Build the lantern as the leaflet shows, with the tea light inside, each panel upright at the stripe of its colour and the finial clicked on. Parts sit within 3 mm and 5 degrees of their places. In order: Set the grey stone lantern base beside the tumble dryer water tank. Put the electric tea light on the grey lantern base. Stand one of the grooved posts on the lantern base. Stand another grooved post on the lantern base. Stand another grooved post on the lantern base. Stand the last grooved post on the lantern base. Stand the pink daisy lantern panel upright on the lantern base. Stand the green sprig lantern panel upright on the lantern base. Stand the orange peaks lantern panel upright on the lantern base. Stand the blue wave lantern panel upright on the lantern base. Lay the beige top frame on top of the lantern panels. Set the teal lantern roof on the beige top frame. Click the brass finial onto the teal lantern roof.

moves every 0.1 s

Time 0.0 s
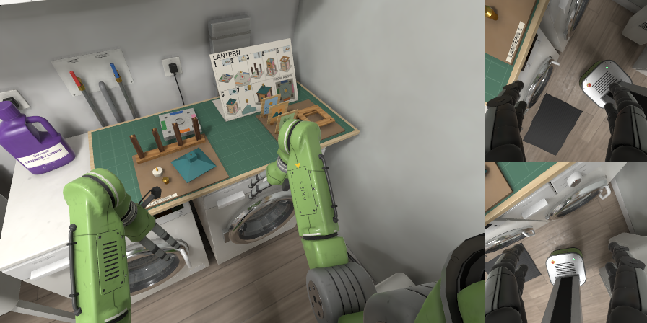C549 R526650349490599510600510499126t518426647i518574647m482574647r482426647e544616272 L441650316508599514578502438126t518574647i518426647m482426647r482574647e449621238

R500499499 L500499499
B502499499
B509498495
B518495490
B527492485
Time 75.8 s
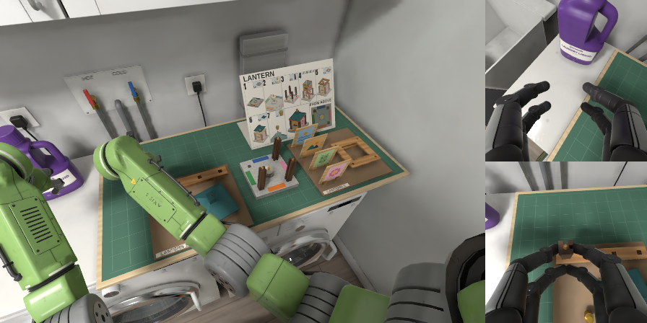C549 R429638363483582555595500530013t518485646i518514646m482505642r482495642e499608285 L367628332454582533558500581049t518533646i518467646m482467647r482533646e435615256

R525481509500516500500
R528486511500518500500t500522489i500468483m500479488r500521488
R530491511500519500500
R531494511500519499500
R532497511500519499500
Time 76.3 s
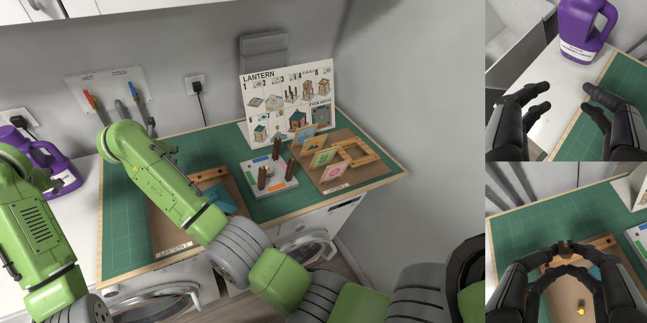C549 R443632369501582557600500498013t518485646i518514646m482505642r482495642e500605287 L367628332454582533558500581049t518533646i518467646m482467647r482533646e434615256

R532497512500519500500
R531499512500518500500
R531500512500518499500
R531502511500519499500
R531502511500519500500
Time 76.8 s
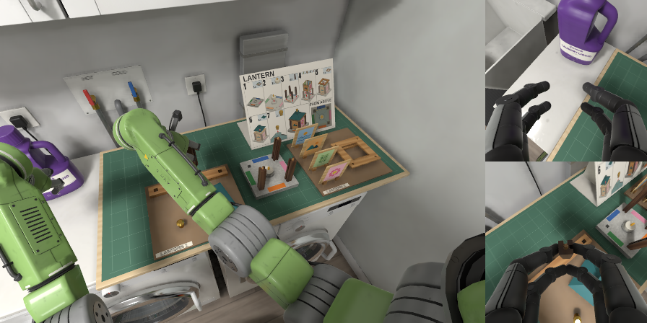C549 R460632376520582553594500465013t518485646i518514646m482505642r482495642e502603292 L367628332454582533558500581049t518533646i518467646m482467647r482533646e434615256

R531503511500519500500
R531504512500519500500
R531503512501518500500
R532503512500518499500
R531503511500518499500
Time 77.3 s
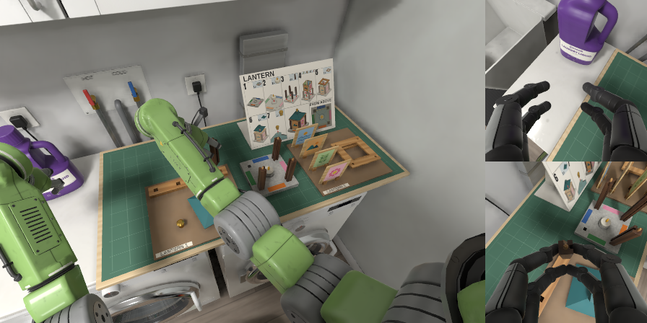C549 R477634382537582544576500435013t518485646i518514646m482505642r482495642e504600299 L367628332454582533558500581049t518533646i518467646m482467647r482533646e434615256

R531503512500519500500
R531503512500518500500
R531503511500518500500
R531504511501518500500
R531505512501517500500
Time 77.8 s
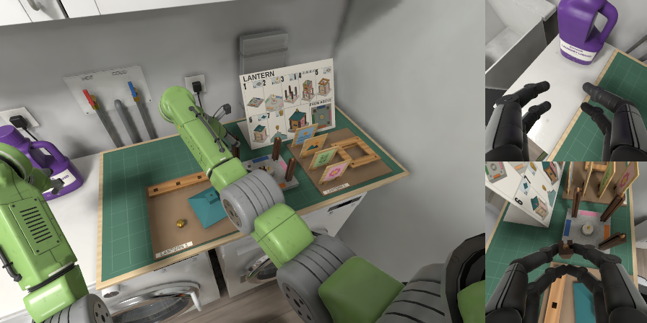C549 R493637389550582528550500413013t518485646i518514646m482505642r482495642e506595308 L367628332454582533558500581049t518533646i518467646m482467647r482533646e434615256

R529509511500513500500
R525511509500509500500
R517512505500505500500
R509511501
R503507499
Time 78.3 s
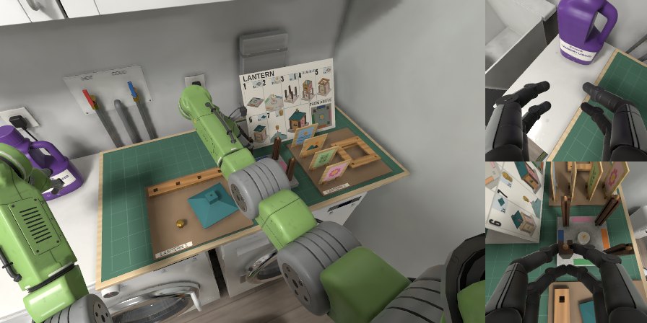C549 R504643393554582520536499407013t518485646i518514646m482505642r482495642e510594313 L367628332454582533558500581049t518533646i518467646m482467647r482533646e434615256

R502504499
R501502499
R502503498
hold
R502501499
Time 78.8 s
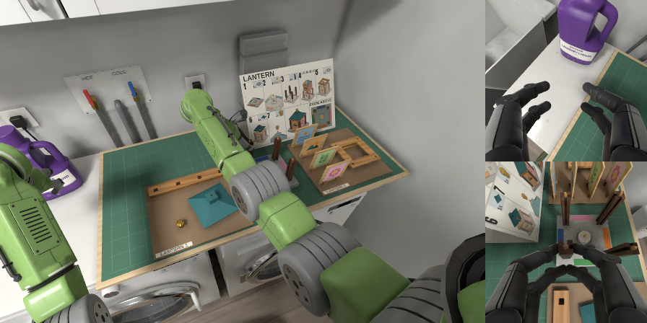C549 R504645393554582520536500407013t518485646i518514646m482505642r482495642e510596313 L367628332454582533558500581049t518533646i518467646m482467647r482533646e434615256

R501500499
hold
hold
hold
hold
R502501499500502501500
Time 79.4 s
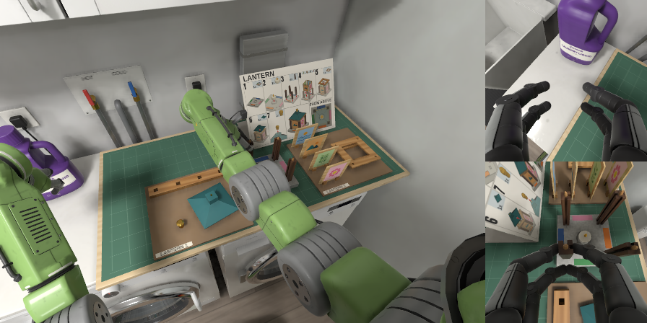C549 R504645393554582520536500407013t518485646i518514646m482505642r482495642e510596313 L367628332454582533558500581049t518533646i518467646m482467647r482533646e434615256

R503503499500504502500
R503504499
R502505499499502501500
R501504499
R501504498
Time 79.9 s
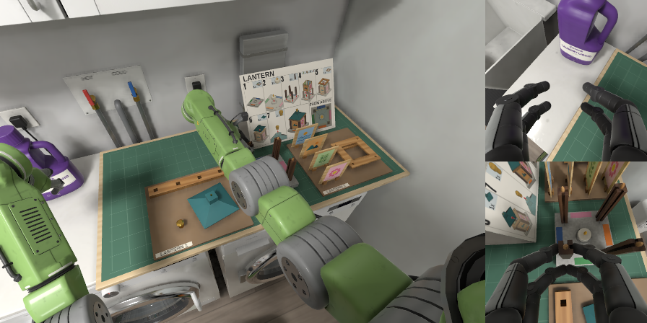C549 R504648393553583517532499405013t518485646i518514646m482505642r482495642e510594315 L367628332454582533558500581049t518533646i518467646m482467647r482533646e434615256

R501504498
R502504498
R502504499
R502504499
R501502499
